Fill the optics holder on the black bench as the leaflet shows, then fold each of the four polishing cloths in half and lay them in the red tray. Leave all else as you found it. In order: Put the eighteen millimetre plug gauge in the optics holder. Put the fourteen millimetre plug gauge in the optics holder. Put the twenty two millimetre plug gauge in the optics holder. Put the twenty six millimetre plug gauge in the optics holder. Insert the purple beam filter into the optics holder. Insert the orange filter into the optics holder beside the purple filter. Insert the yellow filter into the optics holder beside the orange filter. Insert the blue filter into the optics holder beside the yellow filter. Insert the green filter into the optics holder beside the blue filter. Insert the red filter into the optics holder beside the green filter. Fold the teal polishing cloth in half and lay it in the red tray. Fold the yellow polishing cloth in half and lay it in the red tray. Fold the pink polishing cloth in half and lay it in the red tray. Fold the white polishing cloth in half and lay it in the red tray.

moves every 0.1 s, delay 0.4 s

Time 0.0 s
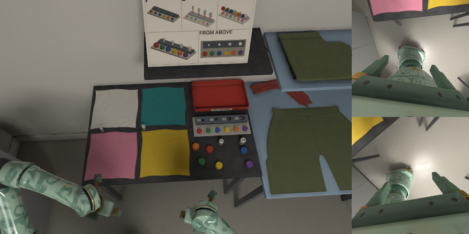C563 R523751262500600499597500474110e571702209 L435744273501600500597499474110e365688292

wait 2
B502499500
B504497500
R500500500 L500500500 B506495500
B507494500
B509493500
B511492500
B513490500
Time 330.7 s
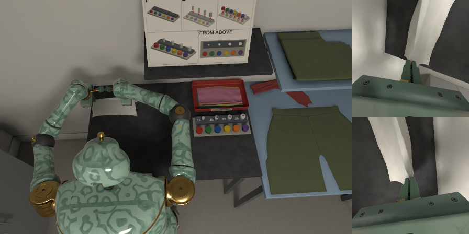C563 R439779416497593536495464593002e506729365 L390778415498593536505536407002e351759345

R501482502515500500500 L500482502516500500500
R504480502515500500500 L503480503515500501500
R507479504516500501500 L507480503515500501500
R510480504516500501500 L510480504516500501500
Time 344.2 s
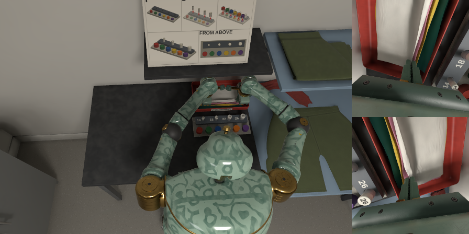C563 R589796423499598518494482598002e638744359 L540795422499598518505518402002e497758357

R500494491499500500500 L501494491499500500500
R501493491497500500500 L501493491497500500500
R501492493495500499500 L501493493495500500500e501492503
R500492495495500499500 L500491495495500500500e500488504
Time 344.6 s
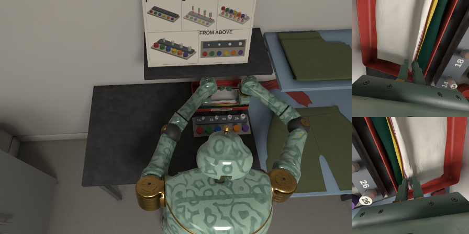C563 R589795422499598518495482598013e639744359 L540794421499598518506518402012e496759357

R499490497496500500500 L499490497496500500500e500488504
R500489497497500500500 L500489497497500500500e500488504
R500490498498500500500 L500490498498500500500e499489504
R500490499 L500490499498500500500e498489504
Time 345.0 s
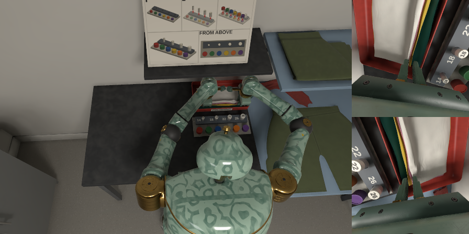C563 R589793419499599515494485599013e640743358 L540792418499599515506515401012e496759357

R499490499499500500500 L500490499e498490504
R500491499 L500492499e498491503
R500493499499500500500 L500493499
R500496499 L499496499499500500500
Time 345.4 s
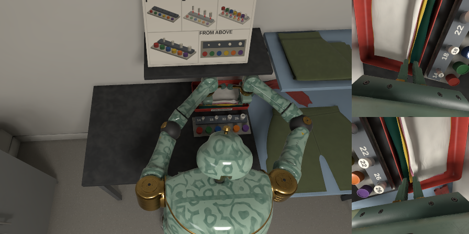C563 R589789418499599510494490599013e639740359 L540788417499599510506510401012e495754359

R500498499 L500497499
hold
L500499499
hold
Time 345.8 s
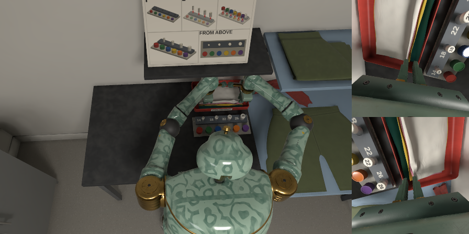C563 R589786418499600509494491599013e639738360 L540785417499600509507509401012e495751360

hold
hold
R501500502501500500497 L504499502501500500503
R501501506502500500494 L508499505502501500496
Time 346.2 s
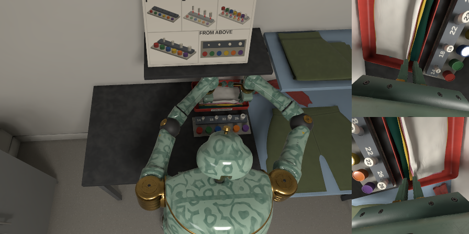C563 R589785418499600509494491599013e639738360 L540784417499600508507508401012e495750360

R502502510503500500500 L514500509503501500500
R503503511505500500495 L517501511504500500500
R503505511506500500500 L518502510504500500500
R502506510506500500500 L517503509504500500493
R501507507505500500500 L515504508505500500500
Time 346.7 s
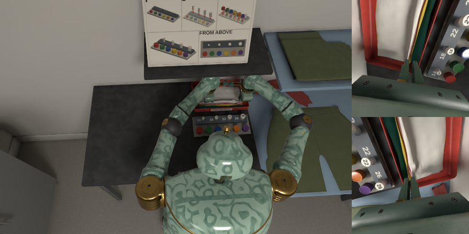C563 R590786420499599510494490599004e638738360 L542784418499600510506510401007e497749360

R501507503504500500500 L513505506505501500500
R501508500503500500500 L509505504505501500500
R500510498 L506506502504500500500
R500511496 L502509500
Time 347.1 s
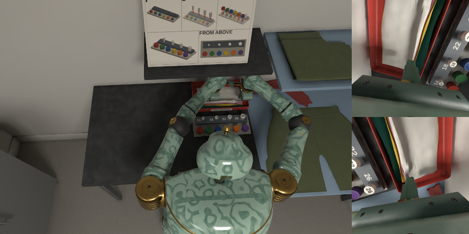C563 R591788424499598518495482598000e638740360 L549786423499599515506515401000e505743358

R500512495 L501513497
R500511495 L500516495
R500511496 L500516495
R500510497 L500515495
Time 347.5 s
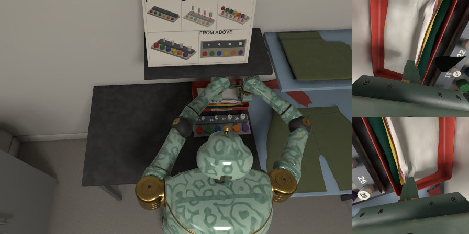C563 R591792425499598521494479598000e639743359 L553789424499598521505521402000e508743357

R500509497 L500512495
R500506497 L500509496
R500503498 L500505497
R500501499 L500502498
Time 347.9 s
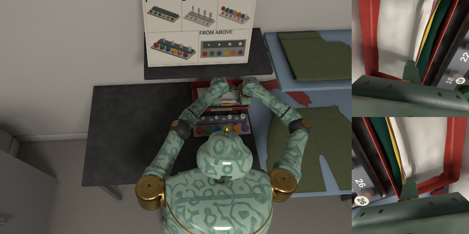C563 R591797423499598521494479598000e640746358 L553795423499598521505521402000e507748356

hold
R500500499
hold
R500499499
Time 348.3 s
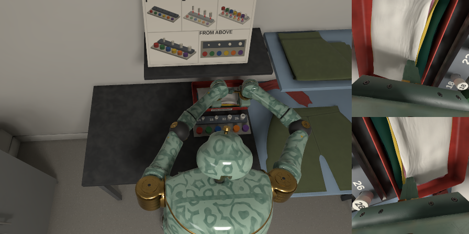C563 R591800422499598521495479598000e641747357 L553799422499598521505521402000e506752356

R500496499 L500495500
R500491500 L500491500
R500486500 L500486500
R500482501 L500482501
R499479502 L500479502
R500479502 L500480502
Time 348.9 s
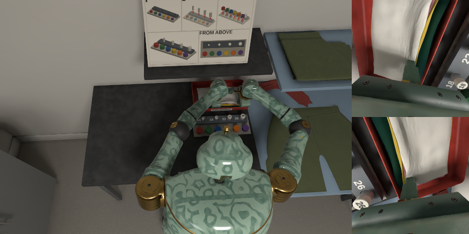C563 R591799422499598521494479598000e641747357 L553798422499598521505521402000e506751356

R500486501 L499487501
L499495500
hold
hold
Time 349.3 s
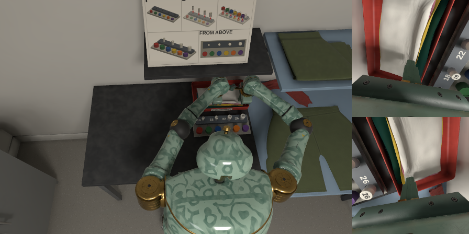C563 R591792423499598521495479598000e641744358 L553790422499598521505521402000e506748357

R495499499 L496499499
R489499499 L492499499
R482499499 L487500499
R478499499 L484499498
R477499498 L482499498
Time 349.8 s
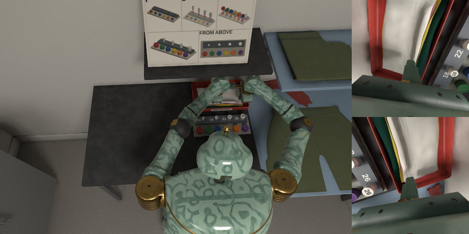C563 R591789423499598521494479598000e640742358 L553788423499598521505521402000e507746357

R478499498 L483499498
R480500498 L485500498
R482500499 L488500498
R485499499 L491500498
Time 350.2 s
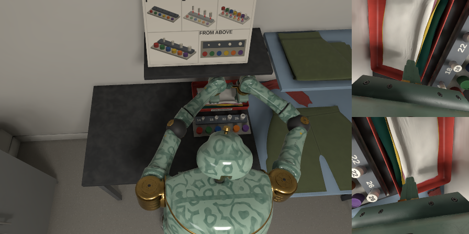C563 R584789423499598521495479598000e636742360 L548788422499598521505521402000e501750358

R489499499 L494500498
R492499499 L497502498
R495500499 L499505498
R497504498 L500510498
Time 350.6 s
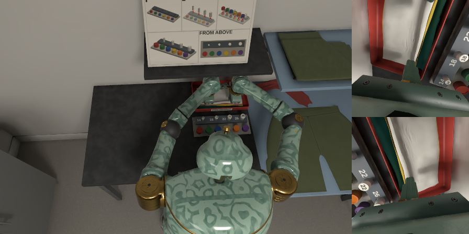C563 R576790422499598521495479598000e631742363 L542788422499598521505521402000e495754359

R499510497 L500513497
R500515496 L500514496
R500517496 L501513496
R500515496 L500511497
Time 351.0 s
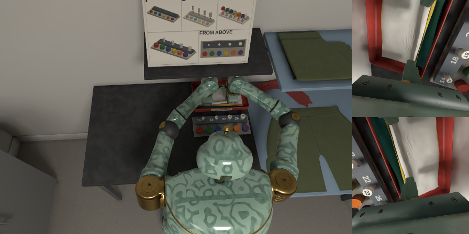C563 R572789422499598521495479598000e628741364 L540790421499598521505521402000e493755359

R501513496 L500510497
R500509497 L500507498
R500506498 L500504498
hold
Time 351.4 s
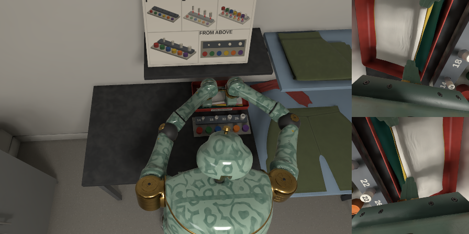C563 R572794421499598521494479598000e629745364 L540795420499598521505521402000e492759358

L500500499
hold
hold
R500496499 L500495499
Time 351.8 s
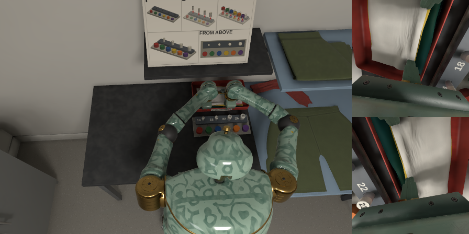C563 R572800420499598521494479598000e629747363 L540799419499598521505521402000e492761357

R500491500 L500491499e498494503
R500486500 L500486500
R500482501 L500482502
R500479502 L500479502
R500479502 L500479502
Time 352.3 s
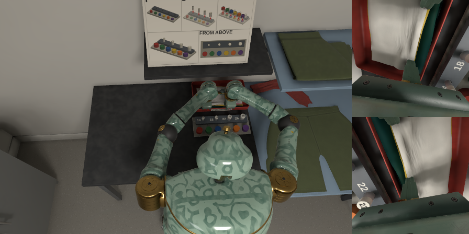C563 R572799420499598521495479598000e629747363 L540798419499598521505521402000e492761357

R499486501 L500487500
L500495500
hold
hold
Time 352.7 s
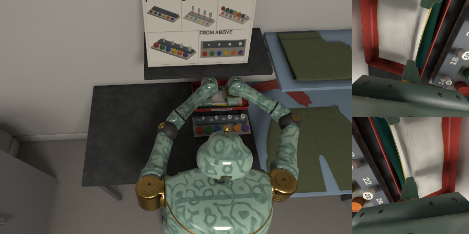C563 R572792421499598521494479598000e629743364 L540790420499598521505521402000e492757358

R500495498500500500510 L500493497500500500510
R500490496499500500517 L500486495500500500524
R501485492 L499482491
R501483489499500500516 L497483486499500501517
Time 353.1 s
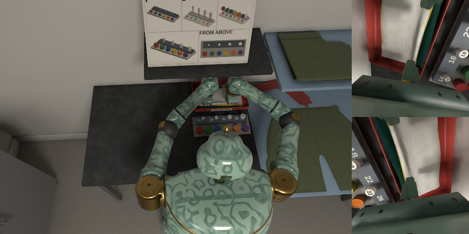C563 R572789421499598521494479598000e629741364 L540788420499598521505521402000e492755359

R500486485 L492487480
R499490480500500500516 L486490474500500500517e467499504
R498493476 L480494470e453492506
R497493474501500500516 L476495468500500500517e452488504
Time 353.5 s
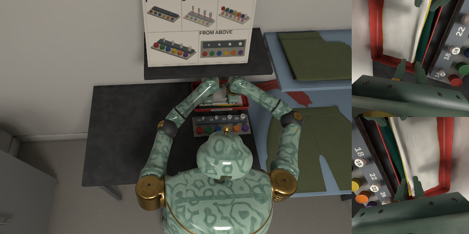C563 R572785419499598520494480598030e630739364 L540783418499598521505521402037e492754359

R497494473 L475495470500500501500
R497494473501500500520 L476494473500500501519
R497493474501500500500 L475494475501500500500
R497493475501500500519 L475494477501500500513
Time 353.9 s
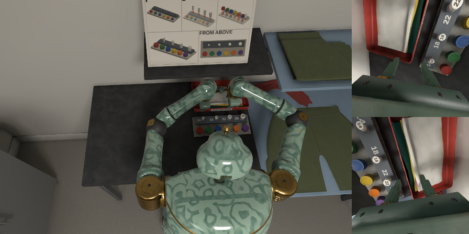C563 R572781412499598520495480598049e634736363 L535779409499598522506522403058e479753361

R496492476502500500500 L473493477501500500500
R496492476502500500506 L474492478501500501503e470493492
R495491476502500500500 L473492479502500501500
R495490478502500500500 L474491479502500501500
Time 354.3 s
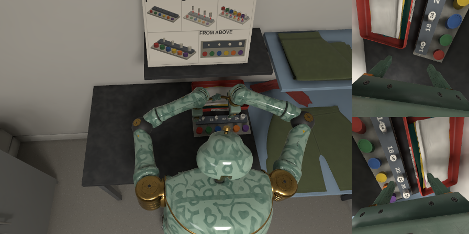C563 R571778400499597522495478597099e638733360 L524777397499597524505524403106e463749360

R496488479503500501500 L475489480503500500500
R496486480504500501500 L476487481503500500500
R497485482505500500500 L478486482504500501500
R497486485504499500500 L480487484503499501500
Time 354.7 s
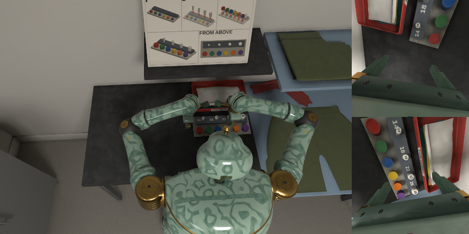C563 R569775390499597526495474596110e640730359 L513773388498596527505527404110e450747357

R497489489503499500500 L485490488502499500500
R498493493 L490493493501500500500
R499496497
hold
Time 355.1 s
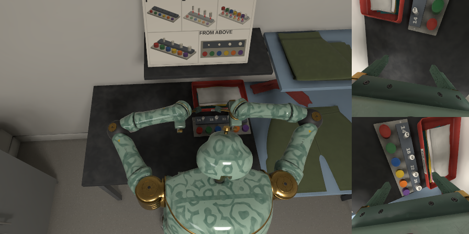C563 R567769382498595532495468594110e641725358 L504768380498594533505533406110e439741352

hold
L500499499
B499500500
B493500500
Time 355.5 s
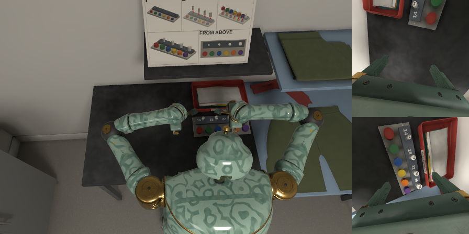C563 R567767380498594534494466594110e640721358 L500766378498594534505534406110e434738349

L500500499 B481500500
L500499498501500500500 B467500500
B455500500
B445500500
